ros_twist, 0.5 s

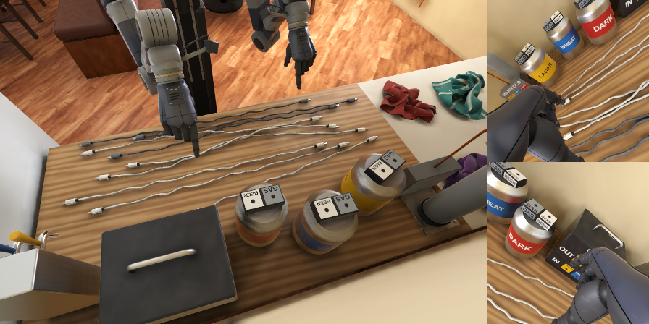R 563 -72 256, 0 0 -100, 100 0 0, 72, tips 15 -12 123, 15 106 124, 6 43 74, -10 40 66, -21 39 60. L 349 297 190, 0 0 -100, -100 0 0, 72, tips 15 12 123, 15 -106 124, 6 -43 74, -10 -40 66, -21 -39 60. Base. Camera 956 -54 736, -50 15 -85, 28 96 0

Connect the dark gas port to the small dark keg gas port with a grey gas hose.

right_twist: {linear: {x: 0.000, y: 0.000, z: 0.000}, angular: {x: 0.00, y: 0.00, z: 0.00}}
right_gripper: {position: 0.071}
right_thumb: {thumb_x: 0.000, thumb_y: 0.000, thumb_z: 0.000}
right_index: {index_x: 0.000, index_y: 0.000, index_z: 0.000}
right_middle: {middle_x: 0.000, middle_y: 0.000, middle_z: 0.000}
right_ring: {ring_x: 0.000, ring_y: 0.000, ring_z: 0.000}
right_little: {little_x: 0.000, little_y: 0.000, little_z: 0.000}
left_twist: {linear: {x: 0.000, y: 0.000, z: 0.000}, angular: {x: 0.00, y: 0.00, z: 0.00}}
left_gripper: {position: 0.071}
left_thumb: {thumb_x: 0.000, thumb_y: 0.000, thumb_z: 0.000}
left_index: {index_x: 0.000, index_y: 0.000, index_z: 0.000}
left_middle: {middle_x: 0.000, middle_y: 0.000, middle_z: 0.000}
left_ring: {ring_x: 0.000, ring_y: 0.000, ring_z: 0.000}
left_little: {little_x: 0.000, little_y: 0.000, little_z: 0.000}
cmd_vel: {linear: {x: 0.090, y: 0.073}, angular: {z: 0.000}}
